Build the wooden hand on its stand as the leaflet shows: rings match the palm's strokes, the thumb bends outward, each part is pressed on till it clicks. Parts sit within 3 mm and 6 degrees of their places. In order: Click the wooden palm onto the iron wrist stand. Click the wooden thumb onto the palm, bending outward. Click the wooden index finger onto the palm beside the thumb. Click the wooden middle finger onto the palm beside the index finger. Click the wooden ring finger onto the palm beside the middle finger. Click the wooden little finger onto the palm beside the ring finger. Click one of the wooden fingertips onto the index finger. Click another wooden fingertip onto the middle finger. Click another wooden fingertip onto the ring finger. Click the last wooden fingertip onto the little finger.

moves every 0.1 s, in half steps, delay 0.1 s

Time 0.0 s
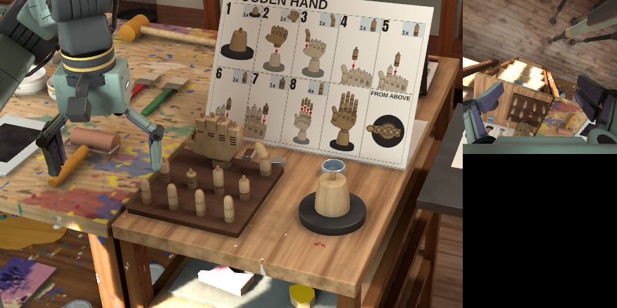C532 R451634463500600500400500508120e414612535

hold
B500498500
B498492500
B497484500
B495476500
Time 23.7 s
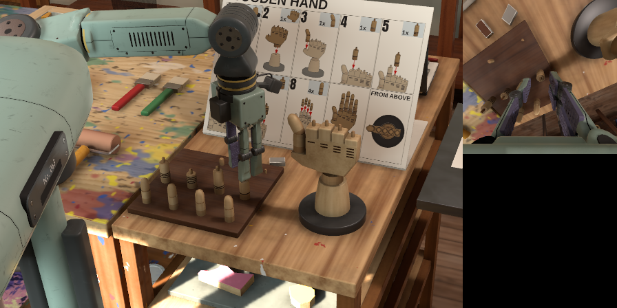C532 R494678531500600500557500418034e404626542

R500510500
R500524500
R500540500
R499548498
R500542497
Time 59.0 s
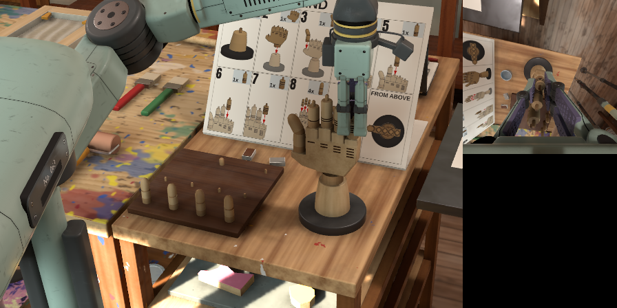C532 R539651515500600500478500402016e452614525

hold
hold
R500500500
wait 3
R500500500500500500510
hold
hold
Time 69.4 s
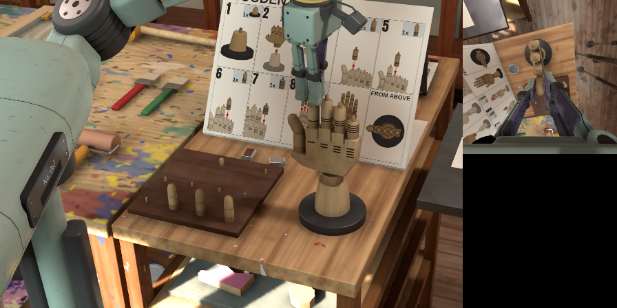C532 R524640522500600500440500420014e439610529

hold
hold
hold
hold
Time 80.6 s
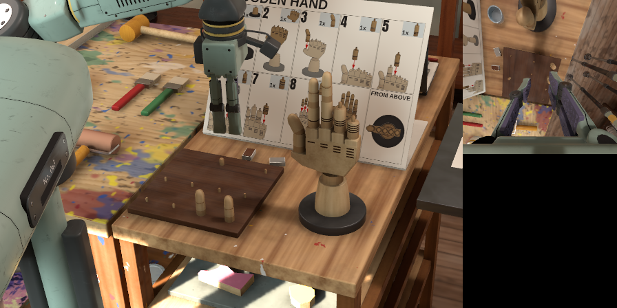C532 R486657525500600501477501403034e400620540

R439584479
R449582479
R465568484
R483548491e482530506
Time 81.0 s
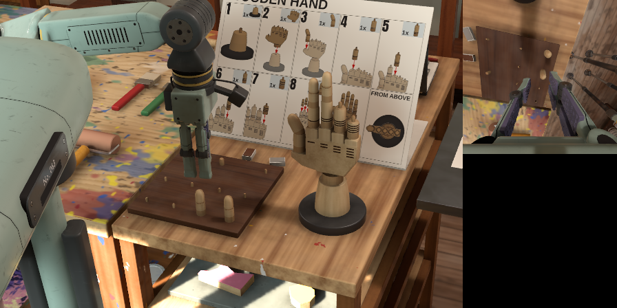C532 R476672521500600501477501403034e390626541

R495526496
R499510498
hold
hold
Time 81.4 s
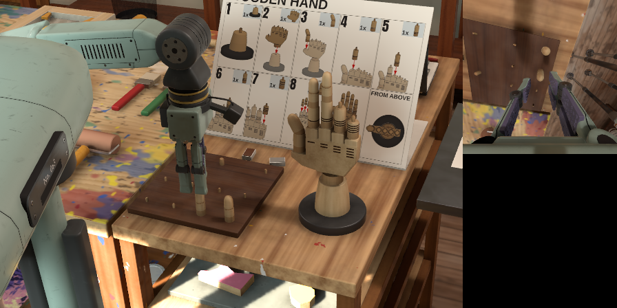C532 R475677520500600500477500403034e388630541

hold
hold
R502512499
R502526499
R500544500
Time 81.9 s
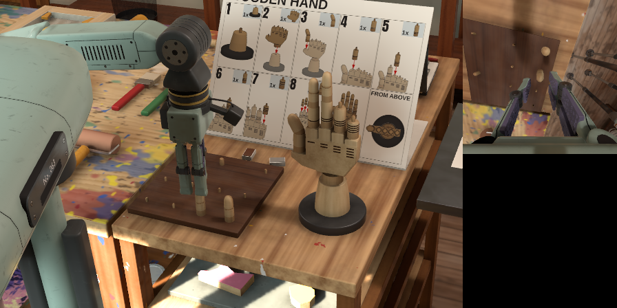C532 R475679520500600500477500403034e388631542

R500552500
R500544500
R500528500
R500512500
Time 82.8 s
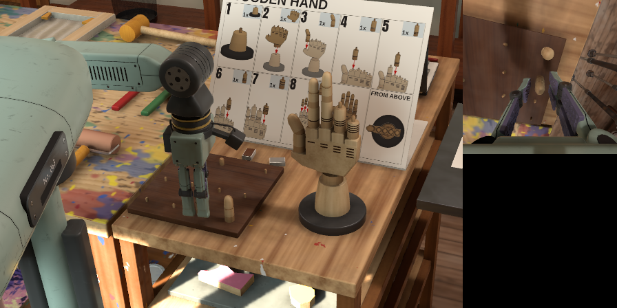C532 R475689520500600500477500403032e388636543

hold
hold
hold
hold
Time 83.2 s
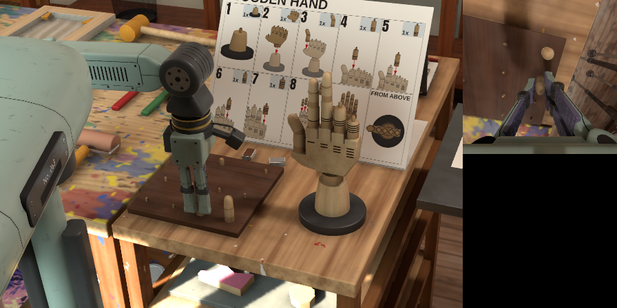C532 R475689520500600500477500403015e388636543

hold
hold
hold
R500482500
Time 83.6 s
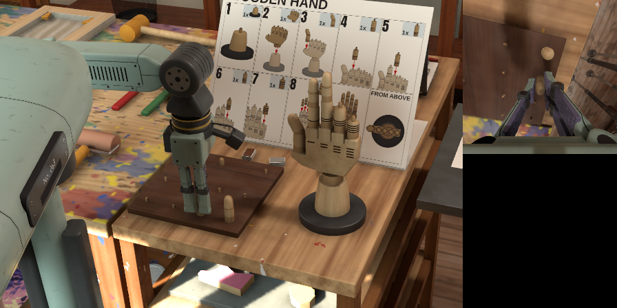C532 R475689520500600500477500403015e388636543

R503464498
R522442493
R542430486
R560422477
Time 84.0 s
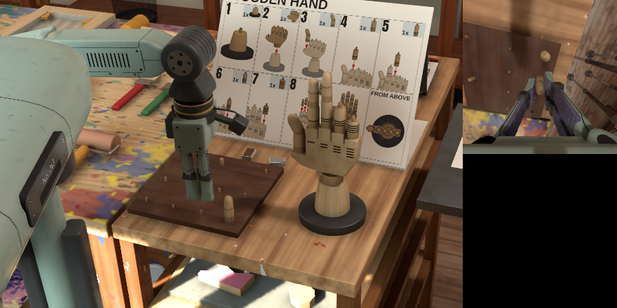C532 R479678518500600500477500403015e393629542

R571422468
R578424463
R579430462
R579432462
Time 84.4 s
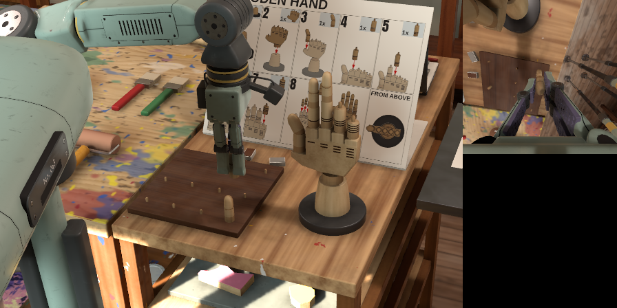C532 R493663512499600500477500403015e407621541

R582432463
R585432470
R587436479
R588440491
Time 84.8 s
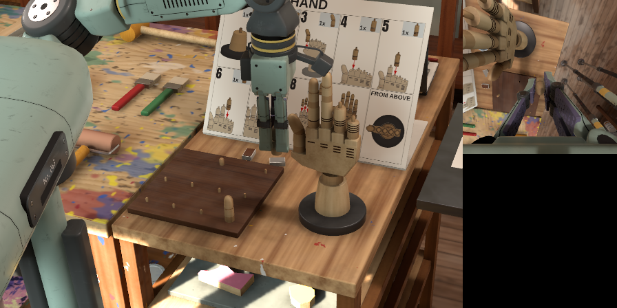C532 R510649505499600500477500403015e426612535

R592440503
R590444522
R584452541
R561468554
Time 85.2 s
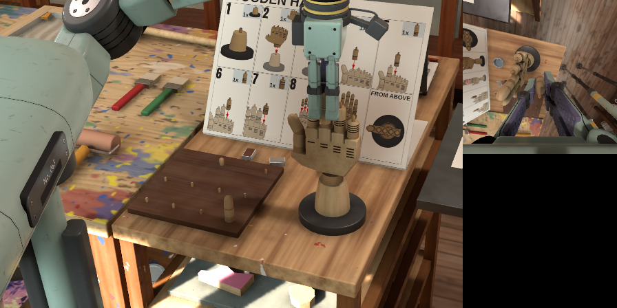C532 R531635508499600499477499403015e448607523

R535484559
R506500548
R487508530
R485506514
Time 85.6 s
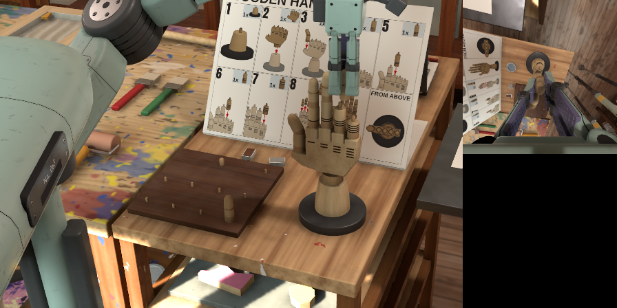C532 R535634516500600500477500403015e452608521

hold
hold
hold
hold
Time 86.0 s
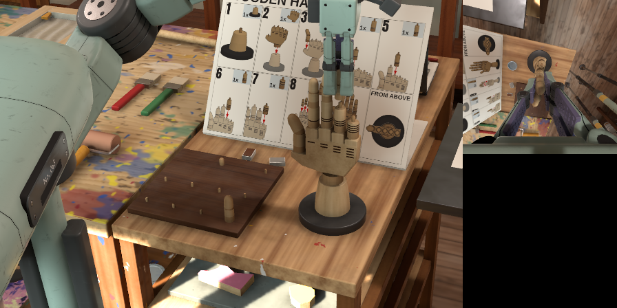C532 R533634517500600500477500403015e450608522

R501506502
R501510502
R501514502
R500516500
R500518500
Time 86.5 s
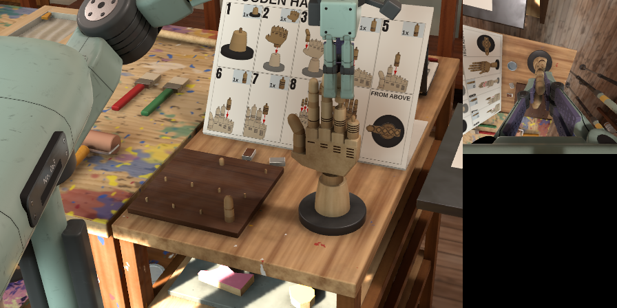C532 R534636517500600500477500403015e450609523

R500520500
R501520502
R501520502
R500514500
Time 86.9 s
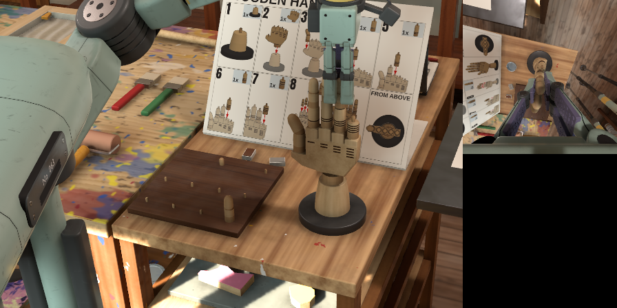C532 R534638517500600500477500403015e449609524

hold
R501510502
R501506502498500501500
R501502502
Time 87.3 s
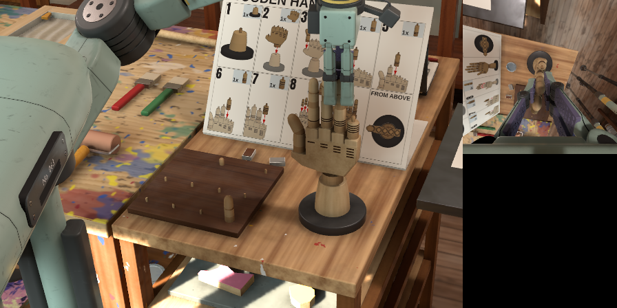C532 R534639517500600500477500403015e449610524

R500500500
R500498500
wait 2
R500498500500500500510
hold
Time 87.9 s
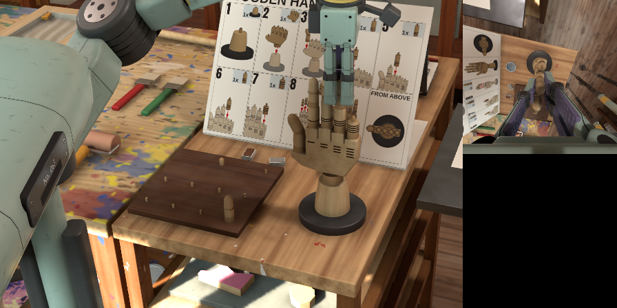C532 R534638517500600500477500403015e450610524

hold
R500500500
hold
hold
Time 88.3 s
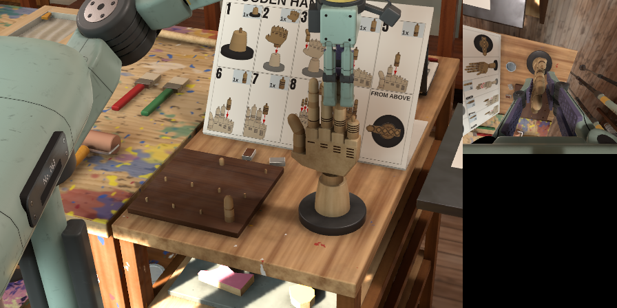C532 R534638517500600500477500403025e450609524

R500492500500500500509
R500478500
R497456500
R494434499
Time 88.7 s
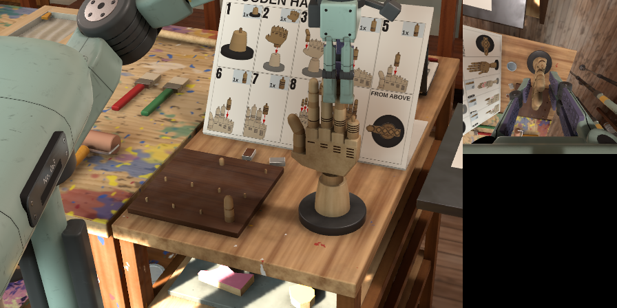C532 R534635517500600500477500403034e450609523

R479436499
R455458497
R431494495
R414524495
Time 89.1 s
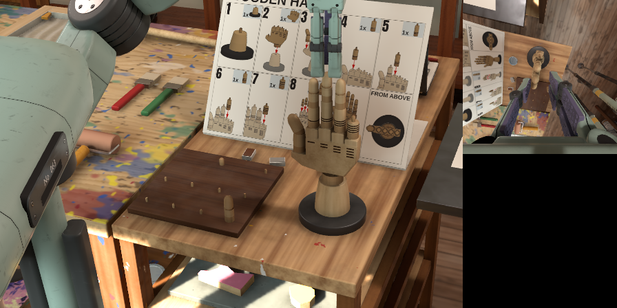C532 R525625517500600500477500403034e444603522

R407548493
R410564493e402528549
R415572494e410536543
R421578495e418540537
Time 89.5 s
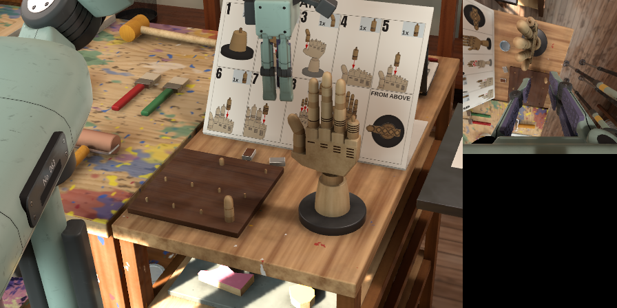C532 R507637516501600501477501403034e423608533

R427584493
R435588494
R442594496
R452598496
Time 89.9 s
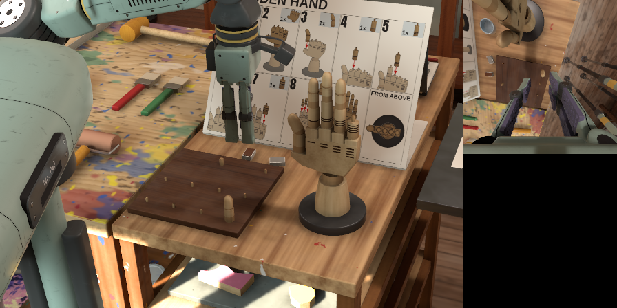C532 R494652515500600500477500403034e411614537

R462598496
R476588498
R489572498
R497548500
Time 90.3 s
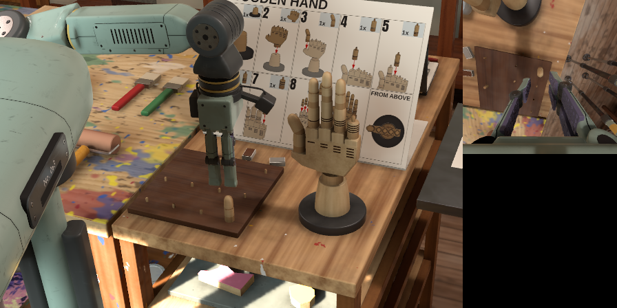C532 R487673514500600500477500403034e402625542

R500526500
hold
hold
hold
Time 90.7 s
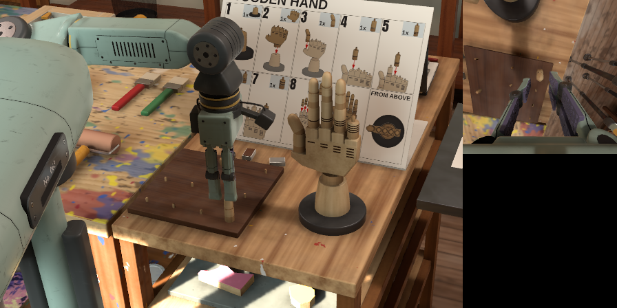C532 R487677514500600500477500403034e402626542

hold
R500500500
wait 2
R500512500
R500526500
R500542500
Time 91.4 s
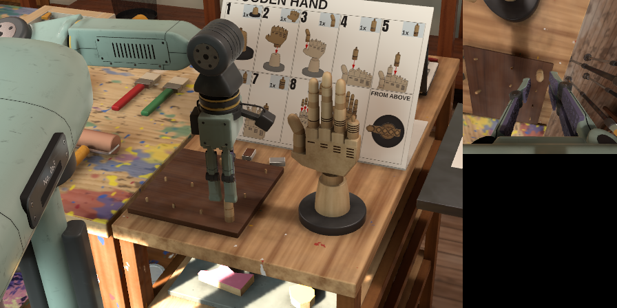C532 R487678514500600500477500403034e402627542

R502552499
R502544499
R500526500
R498512501
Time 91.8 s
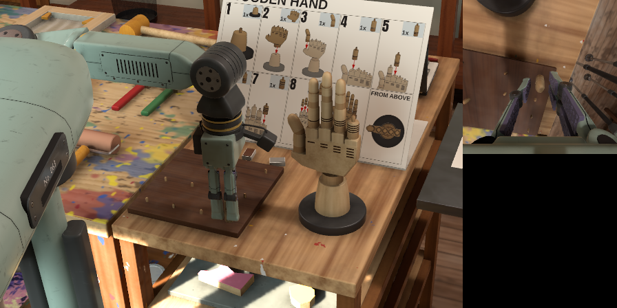C532 R487688514500600500477500403034e402631544

R500504500
hold
R500500500500500500466
hold
hold
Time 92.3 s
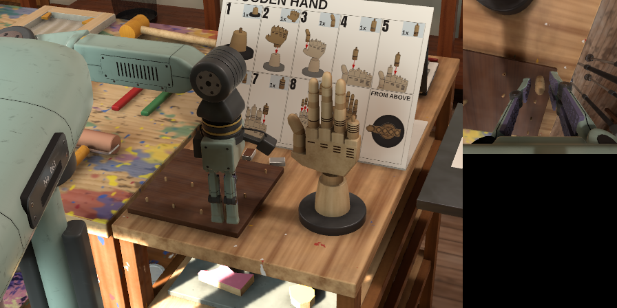C532 R487688514500600500477500403032e402631544

hold
hold
hold
hold
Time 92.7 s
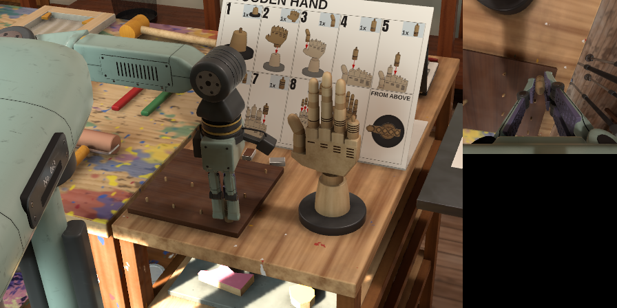C532 R487688514500600500477500403015e402631544

hold
hold
hold
R500482500
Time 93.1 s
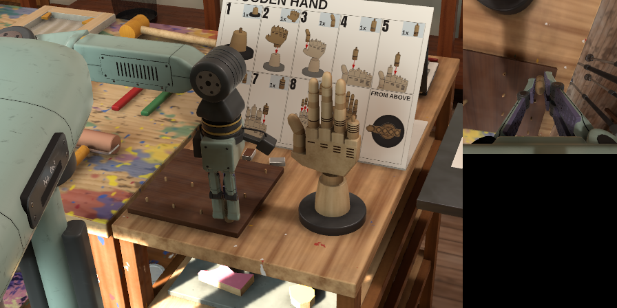C532 R487688514500600500477500403015e402631544

R504460499
R521434494
R539416488
R556410478
